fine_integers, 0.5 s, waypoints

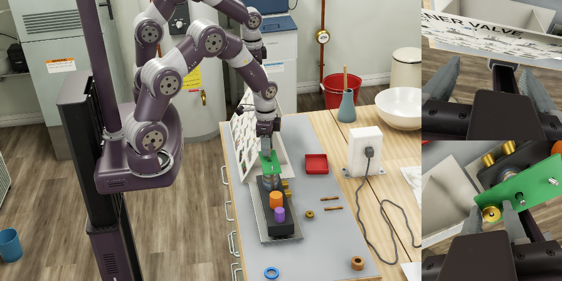R 422 -31 188, 0 0 -100, -32 -95 0, 34. L 424 234 314, 0 0 -100, 0 -100 0, 94. Base. Camera 221 -1419 1131, 1 84 -54, 99 -7 -9
42217,-3087,18760,-30990,5095,-58,3442,42425,23433,31355,-31405,10,-14,9400,0,0,0

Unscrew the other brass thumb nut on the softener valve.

42198,-3061,18834,-23516,20716,31,3442,42430,23450,31359,-31414,1,10,9400,18,7,-2
